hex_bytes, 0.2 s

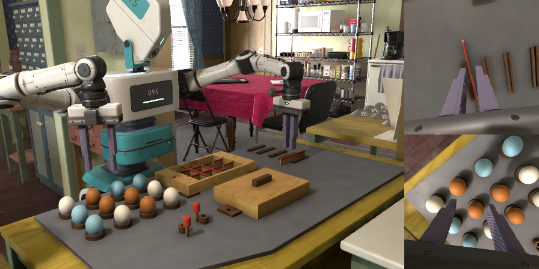R -281 356 1024, 0 100 0, 100 0 -5, 55. L 295 419 1368, -1 100 0, -61 0 79, 16. Base. Camera 494, -1 26 96, 100 3 0

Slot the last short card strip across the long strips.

80080080080080080091576D7DC8887FE7EE74AE06800800800
